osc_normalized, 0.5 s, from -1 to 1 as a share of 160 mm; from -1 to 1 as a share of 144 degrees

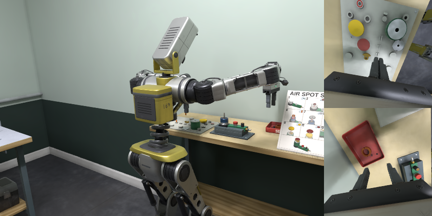R 544 -327 154, 0 0 -100, -100 8 0, 50. L 379 148 94, 0 0 -100, -100 -2 0, 2. Base. Camera -975 -908 536, 71 67 -23, 67 -74 -6

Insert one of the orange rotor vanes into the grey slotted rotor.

[0.000, 0.000, 0.000, 0.000, 0.000, 0.000, 0.08, -0.006, -0.686, 0.237, 0.001, 0.000, -0.101, 0.93, 0.000, 0.000, 0.000]
